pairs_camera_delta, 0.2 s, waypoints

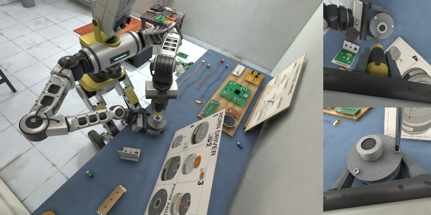R -26 85 880, 81 31 50, 9 78 -62, 92. L -11 -2 714, -10 63 77, 99 -1 14, 33. Base. Camera 1538, 10 -63 -77

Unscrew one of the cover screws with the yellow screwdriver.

R: position x=+1 y=+1 z=+1 rotation rx=-0.5 ry=+0.1 rz=+0.4 grip=-10 | L: position x=+0 y=+2 z=+1 rotation rx=+2.9 ry=-18.0 rz=-21.9 grip=-15 | base forward=+0 left=+0 turn_left=+0.0
